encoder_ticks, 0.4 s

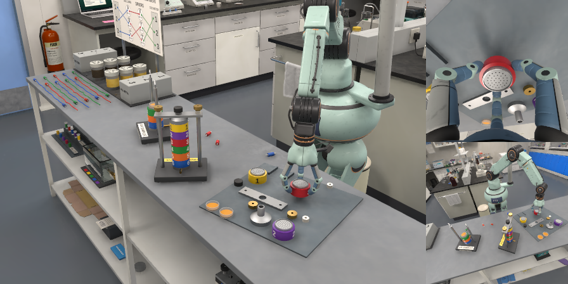R joints -43 49 88 -7 38 -5, 405 389 48, 1 1 -100, 61 79 1, 55, tips 0 -35 146, 32 18 146, -31 17 146. Torso joints 306. Base. Camera 1167 1334 783, -40 -81 -44, -89 45 -2
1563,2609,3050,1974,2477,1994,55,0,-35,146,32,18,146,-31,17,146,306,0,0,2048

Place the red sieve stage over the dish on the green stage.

1659,2498,3170,1992,2466,1902,40,0,-25,143,18,11,142,-17,9,141,306,0,0,2048
